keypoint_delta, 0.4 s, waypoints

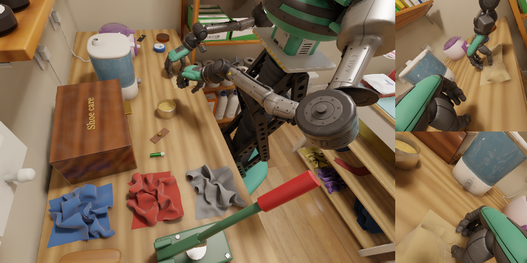R -51 593 838, -3 100 -1, -94 -3 -35, 25, tips 15 27 124, 21 67 126, 4 67 125, -12 68 121, -28 70 109. L 19 512 640, -18 97 16, 72 24 -65, 24, tips 15 -27 125, 21 -67 126, 4 -67 125, -13 -67 122, -27 -69 109. Base. Camera 614, 7 78 63, 100 -10 0

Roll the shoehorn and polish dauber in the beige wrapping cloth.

R497508499504500502495500499t500498500i500501500m500501500r500501500l500501500 L500500500496499503503501497t500500500i501500499m500500500r500500500l500500500 B500500500
